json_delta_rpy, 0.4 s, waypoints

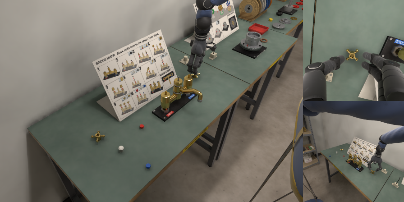R 609 -568 70, 0 0 -100, 6 100 0, 50, tips 0 -37 176, 15 36 178, -15 35 178. Camera 312 507 844, 34 -64 -69, -88 -47 0

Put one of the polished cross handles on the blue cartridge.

{"arm": {"position": {"x": -0.7, "y": 0.8, "z": -42.6}, "rotation": {"roll": -0.1, "pitch": -0.3, "yaw": 0.6}, "thumb": {"thumb_x": 0.0, "thumb_y": 0.2, "thumb_z": -0.1}, "index": {"index_x": 0.0, "index_y": -0.1, "index_z": -0.1}, "middle": {"middle_x": 0.0, "middle_y": 0.4, "middle_z": -0.1}}}
